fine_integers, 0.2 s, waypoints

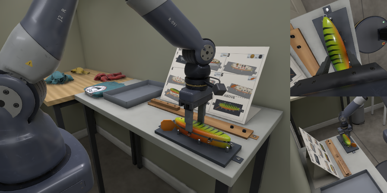R 477 -170 57, 0 0 -100, -100 1 0, 55. Base. Camera 40 -438 332, 62 71 -33, 74 -67 -6
47744,-17003,5749,-22034,22307,-10,5481,0,0,0

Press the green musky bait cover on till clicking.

47711,-16987,5298,-22037,22311,-7,4509,0,-2,1
